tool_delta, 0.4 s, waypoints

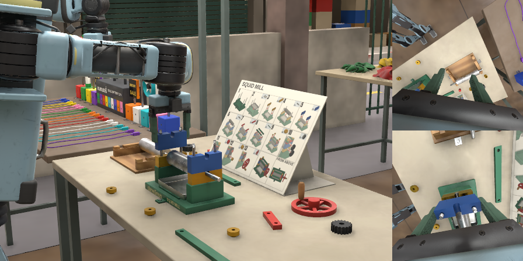R -81 389 1606, 0 100 0, 87 0 50, 92. L -313 225 1831, 0 100 0, 25 0 97, 58. Base. Camera 544, 0 23 97, 100 2 0

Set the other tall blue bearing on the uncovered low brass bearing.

R501499518500500500490 L501500500 B500500500
